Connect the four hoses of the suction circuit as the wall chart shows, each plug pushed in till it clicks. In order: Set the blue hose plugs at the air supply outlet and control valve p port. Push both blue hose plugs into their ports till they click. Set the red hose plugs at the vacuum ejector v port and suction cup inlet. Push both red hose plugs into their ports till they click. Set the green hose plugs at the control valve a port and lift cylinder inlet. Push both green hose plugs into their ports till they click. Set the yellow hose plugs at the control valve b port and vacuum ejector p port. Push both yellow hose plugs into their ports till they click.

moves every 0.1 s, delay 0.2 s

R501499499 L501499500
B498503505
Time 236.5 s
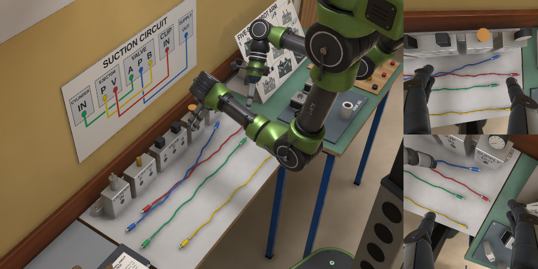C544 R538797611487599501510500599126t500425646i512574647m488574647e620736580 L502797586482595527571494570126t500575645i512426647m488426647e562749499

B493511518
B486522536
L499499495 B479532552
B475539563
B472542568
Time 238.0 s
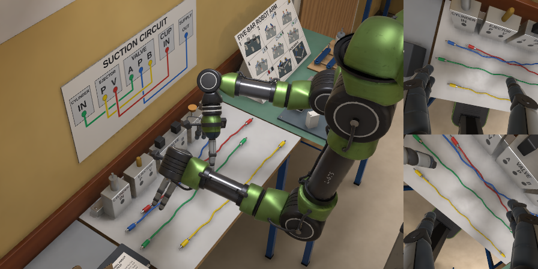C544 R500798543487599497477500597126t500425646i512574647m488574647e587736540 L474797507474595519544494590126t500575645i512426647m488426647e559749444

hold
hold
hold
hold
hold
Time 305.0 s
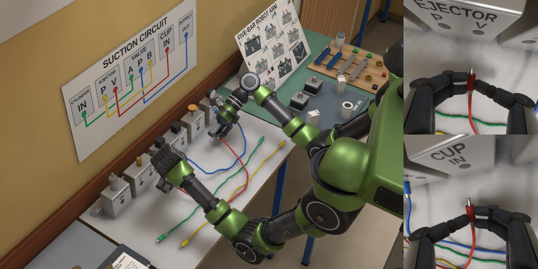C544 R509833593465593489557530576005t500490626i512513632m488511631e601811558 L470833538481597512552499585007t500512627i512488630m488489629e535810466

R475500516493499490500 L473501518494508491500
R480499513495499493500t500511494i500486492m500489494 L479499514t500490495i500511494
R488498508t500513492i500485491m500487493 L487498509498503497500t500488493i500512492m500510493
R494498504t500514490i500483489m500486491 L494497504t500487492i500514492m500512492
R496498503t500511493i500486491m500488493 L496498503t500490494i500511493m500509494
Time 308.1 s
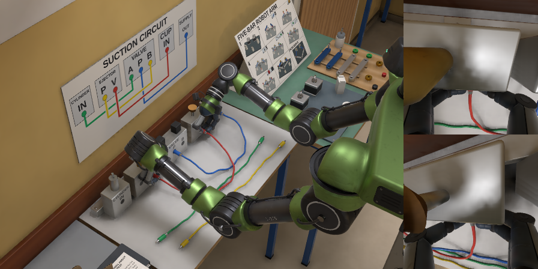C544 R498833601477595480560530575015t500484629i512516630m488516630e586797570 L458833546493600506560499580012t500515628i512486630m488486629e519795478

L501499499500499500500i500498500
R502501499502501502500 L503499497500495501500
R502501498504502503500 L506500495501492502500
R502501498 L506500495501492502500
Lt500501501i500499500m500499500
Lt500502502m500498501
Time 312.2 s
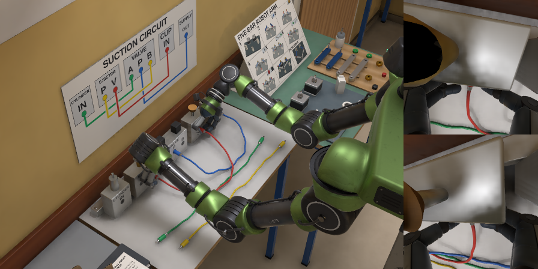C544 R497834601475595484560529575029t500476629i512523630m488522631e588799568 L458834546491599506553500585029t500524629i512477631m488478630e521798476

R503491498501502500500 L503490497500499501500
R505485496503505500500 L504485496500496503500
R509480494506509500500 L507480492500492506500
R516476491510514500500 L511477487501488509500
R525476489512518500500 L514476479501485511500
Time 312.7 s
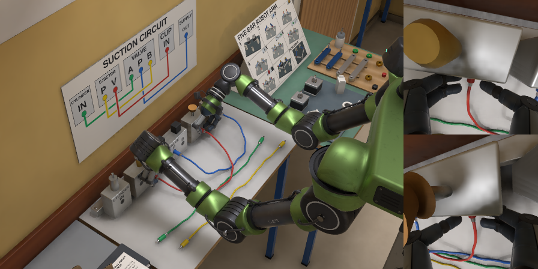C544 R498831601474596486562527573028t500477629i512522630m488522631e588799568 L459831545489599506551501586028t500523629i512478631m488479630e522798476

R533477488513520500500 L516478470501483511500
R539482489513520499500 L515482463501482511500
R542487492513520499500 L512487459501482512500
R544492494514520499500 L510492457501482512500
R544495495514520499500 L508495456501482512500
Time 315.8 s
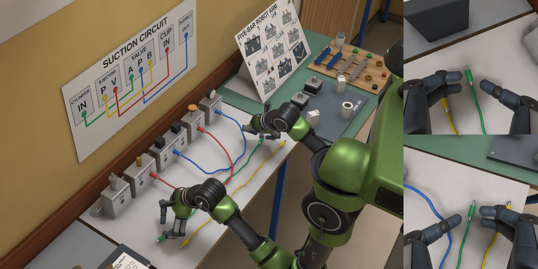C544 R551833598507589546598501482028t500477629i512522630m488522631e632822530 L468834493453586479458499591028t500523629i512478631m488479630e565822443

R501513501481507505500 L499513499507494487500
R501512501484506504500 L499512499507494487500
R501511501488505503500 L499513499506494487500
R501509500492503502500 L500512499506494488500
R501506500496502501500 L500511499506495488500
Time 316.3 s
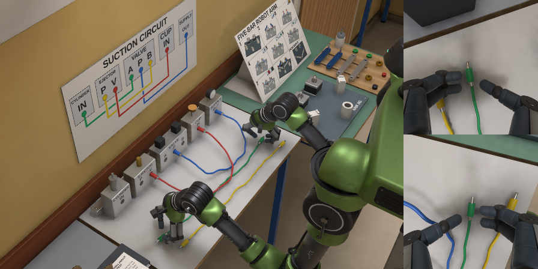C544 R551839598505598519596501471028t500477629i512522630m488522631e627822535 L467840493471594485450498587028t500523629i512478631m488479630e560821445

R500504498 L500510499506495490500
R500505497 L499508499505496492500
R500509497 L500506499m500499501
R500513498 L500506499501499497500
R500511499 L501506499t500501501
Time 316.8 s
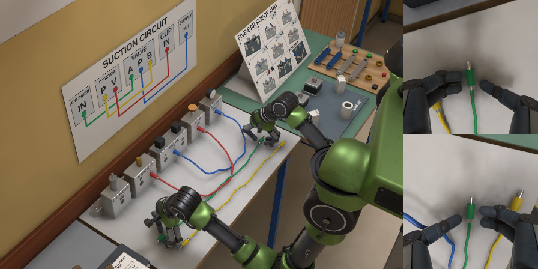C544 R551842598504599512595501468028t500477629i512522630m488522631e627822535 L467844493487599492444499583027t500522629i512478631m488479630e556820446

R500507500
Rm500500501 Lt500502502m500499502
Rt500499501 L501506499
Rm500499502
Rt500498502
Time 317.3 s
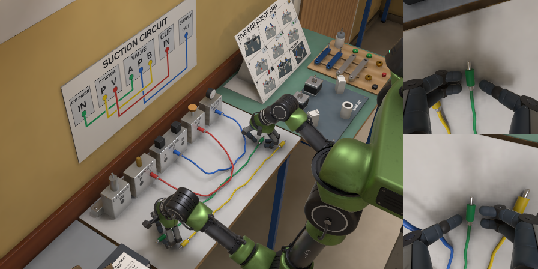C544 R551844598503599512595501468027t500478628i512522630m488522629e628822534 L467844493489599493443499582027t500522628i512478631m488479629e555820447

Rt500503501i500495500m500496501 Lt500497502i500505500m500504502
Lt500496501m500504501
Rt500504501m500496501 Li500505500
Rt500504501i500495500m500496501 Lt500496501i500505500m500504501
Lt500496501m500504501
Rt500503501m500496501 Lt500496501
Rt500502499i500498499m500499500 Lt500494497i500505497m500504498
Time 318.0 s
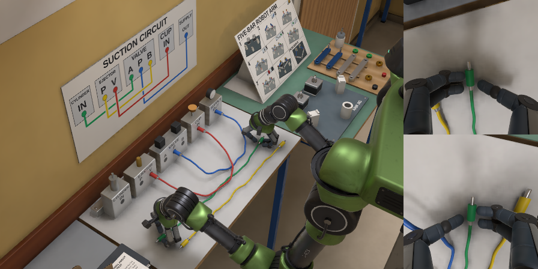C544 R551844598503599513595502468019t500481628i512517630m488518629e628822535 L467844494489599493443499582019t500519629i512484631m488483630e554820447

Rt500509496i500493497m500494498 Lt500492496i500508496m500506498
Rt500512494i500490495m500492497 Lm500505498
Rt500510495i500491496m500493498 Lt500496499
R501503499t500506498i500491496m500496500 Li500505498m500502501
Ri500493497 Lm500501501
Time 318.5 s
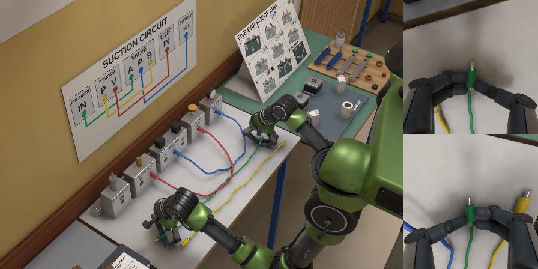C544 R551845598503599512595501468008t500487626i512513630m488512627e628822534 L467845493489599493443500582008t500513626i512487630m488489627e555820447

Rt500504499i500494498m500498501 Lt500498500
Rt500503500i500495498m500499501 Li500504498
Rt500502500 Lm500500501
Rt500501500i500496498m500500501 Lt500499501i500504499
R501503499t500503500i500495498m500499501 Lt500497500i500505498m500501501
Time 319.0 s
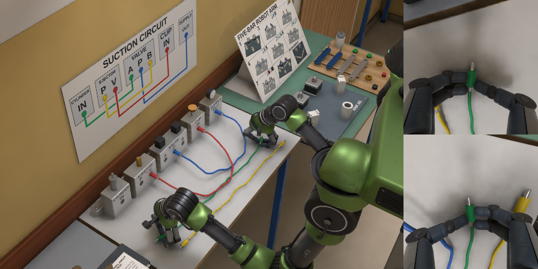C544 R551845598503599512595501468007t500488626i512513630m488511627e628822534 L467845493489599493443500582008t500513626i512487630m488489628e555820447

R500500499t500508496i500490496m500495499 L501502499t500491496i500510496m500505499
R499495498500499499500t500514491i500485492m500490496 L501500499500501500500t500485491i500515492m500510496
R497486497501496499500t500515490m500489495 L501495499501504501500t500485490m500511495
R493475494501492499500t500514491 L500489499502508501500t500485490i500515491m500511495
R486464490502486499500t500510495i500488494m500492497 L500481500503513502500t500487492i500515492
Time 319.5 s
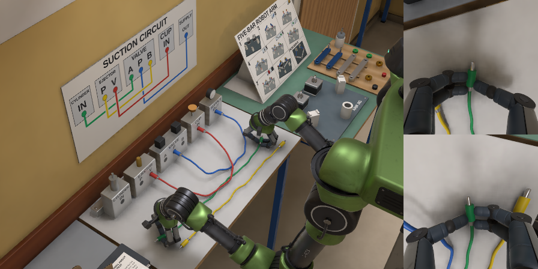C544 R551844597504599512595500468006t500488626i512512630m488511628e627822535 L467845493490599493443500582006t500512626i512488630m488489628e555820447

R477458484502482498500 L499475500504518502500t500491495i500512494m500508496
R467458477503479498500 L498471502505521502500
R457462471503477498500 L495468503505523502500
R450470466503477498500 L494467504506523501500
R446479463502477498500 L492467505506523501500
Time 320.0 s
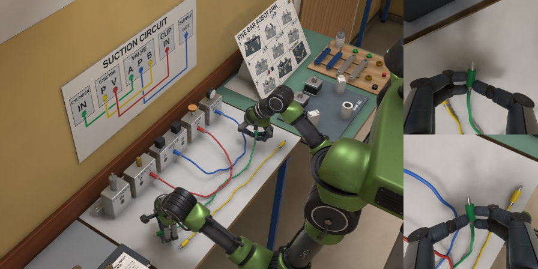C544 R544831593503599516599499486006t500489626i512512631m488511630e620820539 L466837494487599499459495591006t500511626i512487631m488489629e552820446

R444486461502477498500 L490470508506523501500t500489494i500514492m500510495
R444492460502477498500 L486474512505523502500t500490494i500513492m500509495
R443496459503477498500 L482482516505523502500t500491495i500513493m500509496
R443499459503477498500t500511494i500487493m500491495 L479489519506523502500
R443502460503477498500t500512492i500485491m500489493 L477499520506523501500
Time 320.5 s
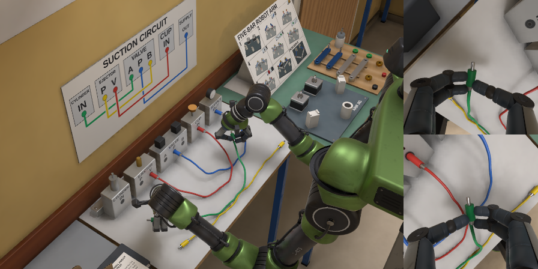C544 R522822579501598520598495519006t500489626i512512631m488511630e604816542 L463825497486598511491487599005t500511626i512487631m488489629e542817448

R442505461502477499500t500514491i500484490m500488493 L478507519506523501500
R443511463502477499500t500515490i500483489m500487492 L480515517506523502500
R445516466502477499500 L483520514506523502500
R453521473502477499500 L487521511506523502500
R462522480502477499500 L490519508506522502500
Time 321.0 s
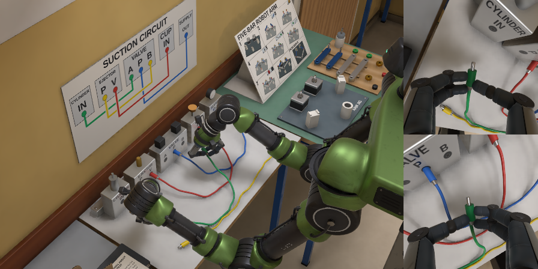C544 R498824563497597524586490549005t500490626i512512631m488511630e589809540 L453825505490597523524480595005t500511626i512488631m488489630e530811451

R474519488502480499500 L494514505505519502500
R484513493502485499500 L497509503504514501500
R492507496501491500500 L499504502502509501500
R497503498t500511493i500486491m500489494
R500501500500498501500t500509495i500487493m500491495
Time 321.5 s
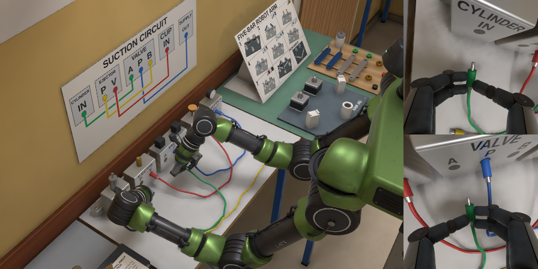C544 R482832555492596526568486572005t500490626i512512631m488511630e579803538 L449832508496594533550474582005t500511626i512488632m488489630e523807452

hold
hold
hold
hold
R501499500
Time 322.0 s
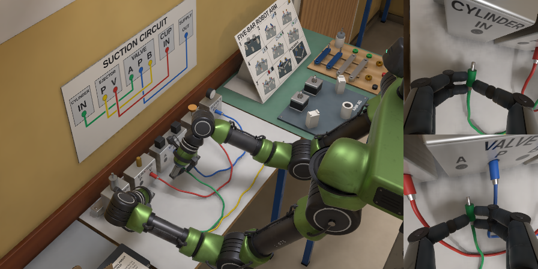C544 R481833554491596526565486575005t500490626i512512632m488511630e579803538 L449833509497594533553474580005t500511626i512488632m488489630e522807452

L501499501
R501499501
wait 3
R494499505497499495500 L495499505497501496500
R487500510494499491500 L488500510494502492500
R480499515492498489500 L481499515492502489500
R479500517492499490500 L479500517493501490500
R484499514494499493500t500511494i500486492m500490495 L483499513495501493500t500489494i500514492m500510494
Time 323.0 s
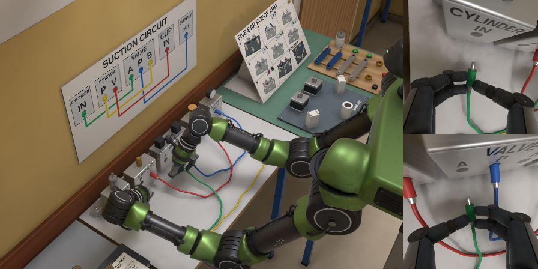C544 R479833555495597524564485576005t500490626i512512632m488511630e575800540 L447833510500595531553474580005t500511626i512488632m488489630e519804454

R490498509t500512493i500485491m500489494 L490498509t500487492i500516491m500512493
R495498506 L495497505i500515491m500511493
R496498504t500510495i500487493m500491495 L497497504t500490495i500513493m500509495
R496498504 L497499504
R497499503i500487492 L497499504
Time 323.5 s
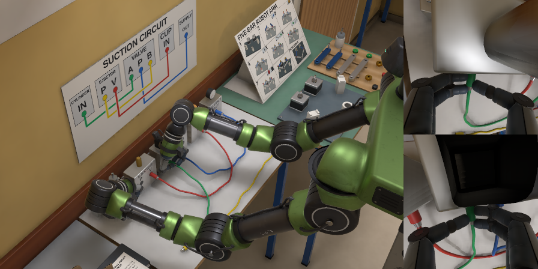C544 R473833560504599516561484578005t500490626i512512632m488511630e565789545 L441833515510596524552474581005t500510626i512488632m488489630e508794459

Li500513492
R499499502t500512492i500485491m500489493 L499499502t500489494i500514492m500510495
Rt500514491i500484490m500487493 Lt500487492i500515490m500511493
Rt500515490i500482489m500486492 Lt500486490i500517489m500513492
Rt500515490 Lt500485490
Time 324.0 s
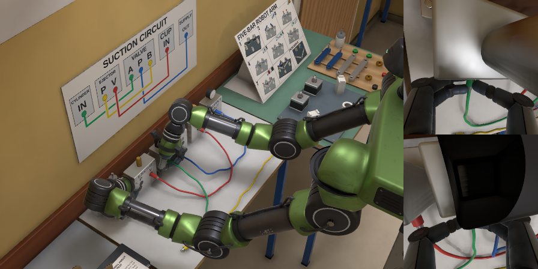C544 R472833561504599516561485578005t500490627i512512632m488511630e564787545 L440833515510596524552474581005t500511626i512488632m488489630e507792460

hold
R499499502 L499499502
R496499504 L496498504
R495498505 L495498505
R495498505 L495498505
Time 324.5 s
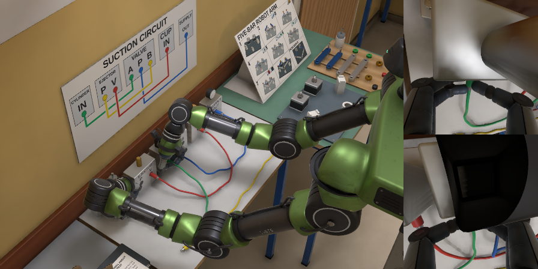C544 R472833561504599516561485578004t500490626i512512632m488511630e564787545 L440833516510596524552474581005t500510626i512488632m488489630e507792460

L497499503
R499499502 L500498501
R500499501
L501499501
hold
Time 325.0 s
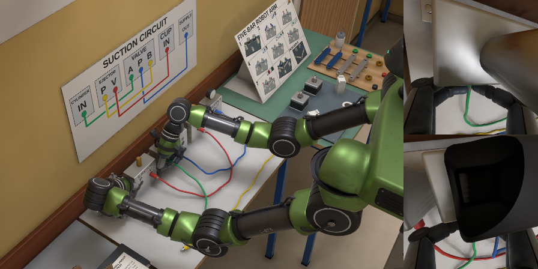C544 R471833562504599516561485578004t500490626i512512632m488511630e563785546 L439833516510596524552474581004t500510626i512488632m488489630e505791460

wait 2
Rt500513492i500484490m500488492 Lt500488492i500516490m500512493
Rt500505497i500492494m500495496 Lt500496498i500508494m500505497
Rt500495502i500502498m500503499 Lt500505503i500499498m500497500
Rt500492503i500505498m500506500 Lt500508504i500495499m500494501
Rt500491504i500505499m500506501 Lt500509504i500495499m500493501
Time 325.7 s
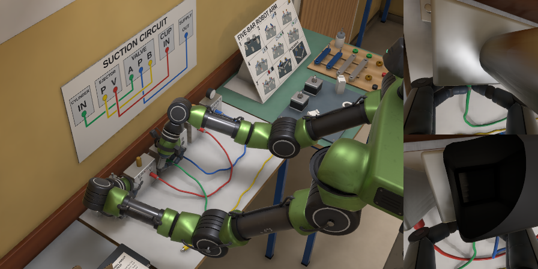C544 R471833562504599516561485578005t500490626i512512632m488511630e563786546 L439833516510596524552474581005t500510626i512487632m488489630e506791460

Rm500505501 Lt500507503i500496499
Rt500498501m500502500 Lt500503501i500498500m500498500
L502498499t500500499i500500499
R503500500501500501500 L501499499501499502500t500499499i500501500
R503502501503500503500 L501501500502498504500
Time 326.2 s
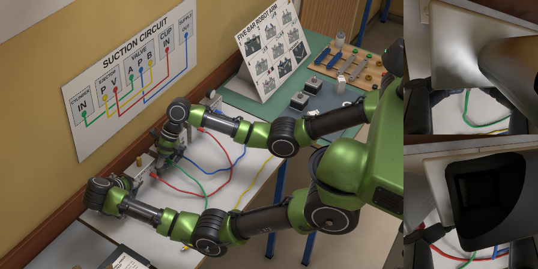C544 R470833562504599516561485577020t500481630i512517631m488518631e563786546 L438833517510596524552474581021t500520630i512482630m488482631e506791460

R503503501504500504500 L501502500503497504500
L502501500502498503500
hold
hold
hold
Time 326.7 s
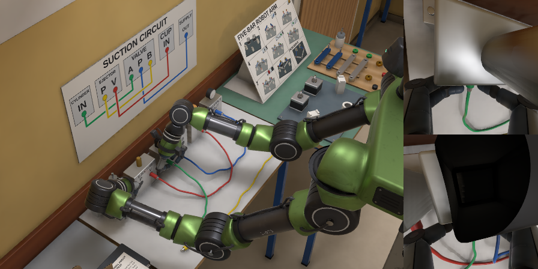C544 R471834562501598520562484577019t500481630i512518631m488517630e565788545 L438834516506596527551474582019t500519629i512483630m488482631e508794459

Rt500505500i500496500m500496501 Lt500496500i500504500m500504500
Ri500495500 Lt500495500i500505500m500505500
Rt500505500i500495500m500495500 Lm500505500
Rt500505500i500495500m500495500 Lt500495500i500505500m500505500
Rt500500499i500495500m500495500 Lt500500501i500499500m500505500
Rt500504498i500497499m500498499 Lt500501500i500499500m500502500
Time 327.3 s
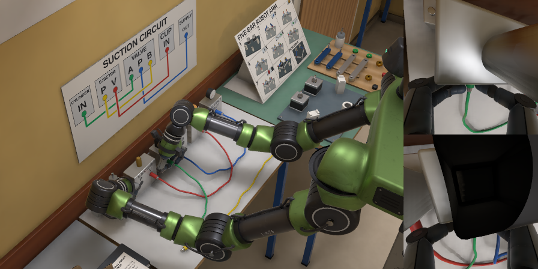C544 R471834562501598520562484577012t500485630i512514631m488514631e565789545 L438834516505596527551474582012t500515629i512486631m488486631e508794459

Rt500511492i500492495m500493495 Lt500493495i500506497m500505497
Rt500519487i500488492m500488492 Lt500484489i500513493m500511493
Rt500520485i500485491m500485491 Lt500480485i500517491m500515490
R501499500
Rt500518487 Lt500483487
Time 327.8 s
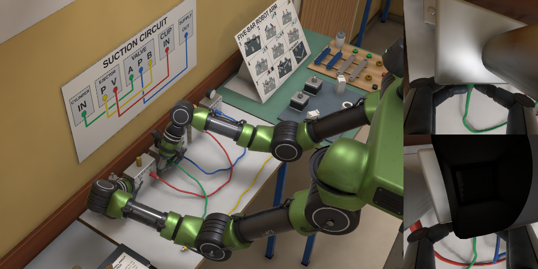C544 R471834562501598520562484577007t500487629i512512630m488511630e565789545 L438834516505596527551474582008t500513628i512488630m488489630e508794459

R499498502 L499498501t500483488
R497498503 L497498503
R494498506 L494498505
R491498508 L491498508
R489499509 L489499509
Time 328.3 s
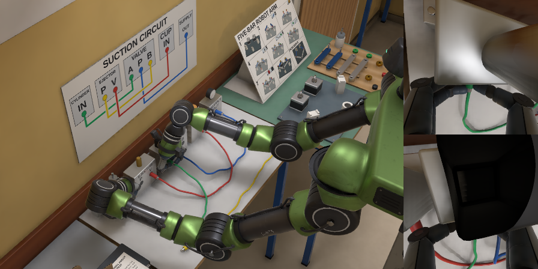C544 R471834562501598520562484577006t500488628i512512630m488511630e565788545 L438834516506596527551474582006t500511627i512488630m488489630e508794459

R489499510 L488499509
R489499509 L489499508
R493498507
R496498505 L496499503
R500498503 L499499501
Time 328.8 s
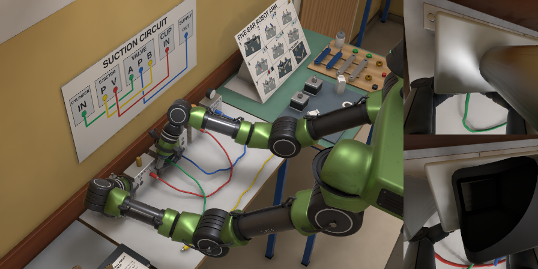C544 R469834563501598520562484577006t500489628i512512630m488511630e562785546 L437834517506596527551474582006t500511627i512488630m488489630e506791460

R502498501 L502499499
R504498499 L504499498
R504498500
hold
hold
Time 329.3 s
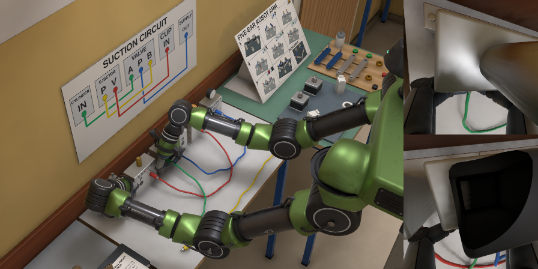C544 R469834563500598520562484577006t500488628i512512630m488511630e564787545 L437834517505596527551474582006t500511627i512488630m488489630e507793460

hold
hold
hold
Rt500515489i500487492m500488493 Lt500486490i500513492m500512493
Rt500505495i500496496m500497497 Lt500495496i500504496m500503497
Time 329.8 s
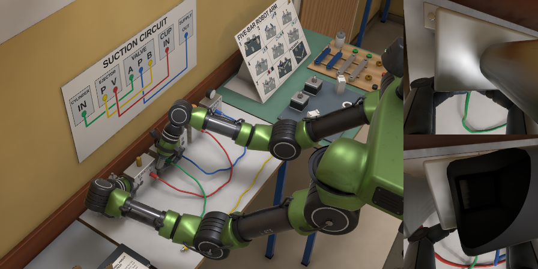C544 R469834563501598520562484577006t500488628i512512630m488511630e564787545 L437834517505596527551474582006t500511627i512488630m488489630e507793460

Rt500493500i500506499m500507500 Lt500507501i500494499m500493500
Rt500489502i500510501m500511501 Lt500511502i500490500m500489500
Rt500489502i500511501m500511501 Lt500512503i500490501m500489501
Ri500507501m500507501 Li500493501m500493501
Rt500497500i500503500 Lt500503501i500498501
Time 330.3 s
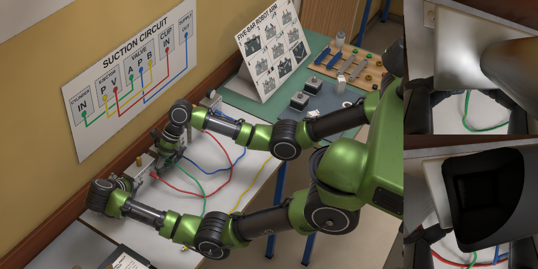C544 R470834563501598520562484577020t500481629i512518630m488518630e564788545 L438834517505596527551474582019t500518628i512482630m488482630e507793460

R501500500m500501500 L501499500
R502498499t500501500i500499500m500499500 L502497500t500499500
R503494499 L502495499
R506487498501501501500 L504491499500499501500
R511480498502504502500 L506486498499496503500
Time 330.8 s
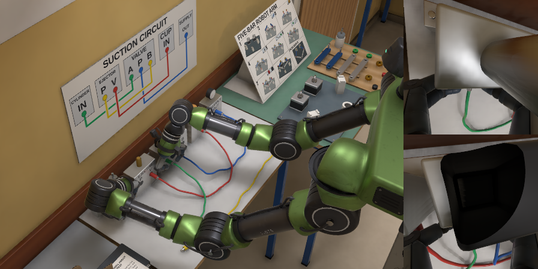C544 R470834563501598520562484577029t500476629i512522631m488522631e564788545 L438834517505596527551474582029t500523630i512478631m488478630e508793460

R522476498504508503500 L510481495498492506500
R535474500506513504500 L516477492497488508500
R549477503508516505500 L523476487497485510500
R559481508509518506500 L531477483497484511500
R565487513509518506500 L536482481497483511500
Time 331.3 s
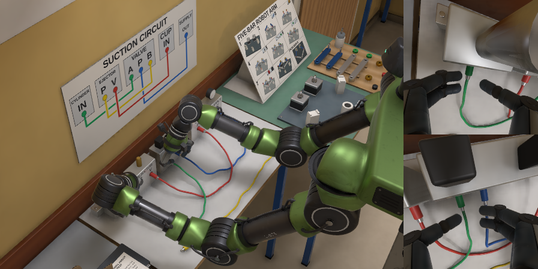C544 R477826562499597525569483570028t500477629i512522631m488521631e569793543 L440827515497597525545479587028t500523630i512478631m488478630e512798458

R568492517509518506500 L538486479497483511500
R568495520509518505500 L539491479496483511500
R568497521509519505500 L539494479496484511500
R567498521509519505500 L540496479496484511500
R567499522509519506500 L540498478496483511500
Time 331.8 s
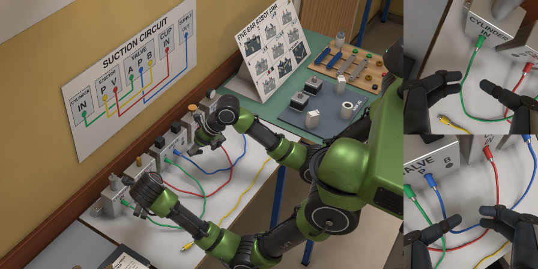C544 R503821568498593537586483548027t500477629i512522631m488521631e589809539 L454821507476595517525489596028t500523630i512478631m488478630e531812453

R567500522510518506500 L540499478496483511500
R567501523510518505500 L540501478496483511500
R567503522510518505500 L540502479496483511500
R567504522509518505500 L540504479496483511500
R567507521509518506500 L538507479496483512500
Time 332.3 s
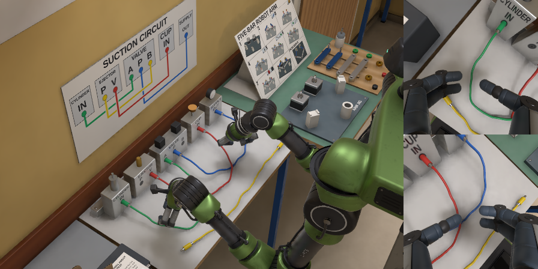C544 R530821577501588548597487522027t500477629i512522631m488521631e612819535 L470821497459591505503496600028t500523630i512478631m488478630e553820447

R566510520509518506500 L537512479496483512500
R562514518510519506500 L534516481496483512500
R555519516510518505500 L529519483497484511500
R543519512509517505500 L522518487497485510500
R530516508507513504500 L515515492497488509500
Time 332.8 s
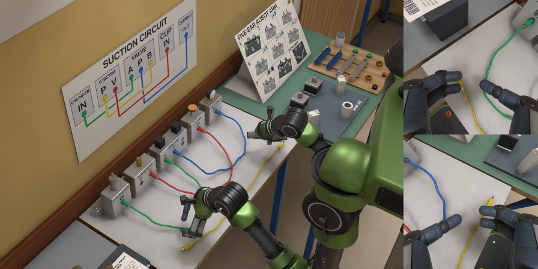C544 R557825586507581558600494495027t500477629i512522631m488521631e637822528 L484825489445583488479500598028t500523630i512478631m488478630e576822435

R518510504505509503500 L509509496498492507500
R510506502503505501500 L505505498499495504500
hold
R502501500501501500500
hold
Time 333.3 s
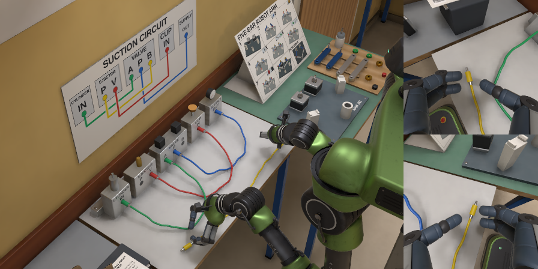C544 R567830589513577562598500480027t500477629i512522631m488521631e651821522 L489830486440577478465500594028t500523630i512478631m488478630e584821425

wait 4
L500500499
hold
hold
hold
R501501501497502501500 L500501499501499497500
R501503502494503502500 L498503499503497494500
